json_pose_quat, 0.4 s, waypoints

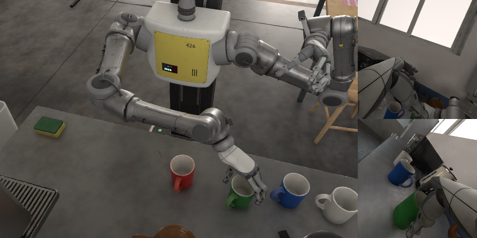R 560 327 71, 26 16 -95, 39 88 26, 104, tips 9 -9 133, 25 112 135, 7 112 135, -11 113 131. L 350 391 354, 73 -58 -37, -68 -64 -35, 104, tips 9 10 133, 25 -112 135, 7 -113 135, -11 -113 131. Camera 1032 257 893, -63 -18 -76, -28 96 0
{"right": {"position": [0.560, 0.327, 0.071], "rotation": [0.113, 0.215, 0.964, 0.107], "gripper": 0.104, "thumb": [0.009, -0.009, 0.133], "index": [0.025, 0.112, 0.135], "middle": [0.007, 0.112, 0.135], "ring": [-0.011, 0.113, 0.131]}, "left": {"position": [0.350, 0.391, 0.354], "rotation": [0.078, 0.714, -0.416, 0.558], "gripper": 0.104, "thumb": [0.009, 0.010, 0.133], "index": [0.025, -0.112, 0.135], "middle": [0.007, -0.113, 0.135], "ring": [-0.011, -0.113, 0.131]}}

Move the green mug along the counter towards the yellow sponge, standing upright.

{"right": {"gripper": 0.092, "thumb": [0.010, -0.001, 0.134], "middle": [0.006, 0.103, 0.135], "ring": [-0.011, 0.104, 0.131]}, "left": {"rotation": [0.077, 0.714, -0.416, 0.558]}}
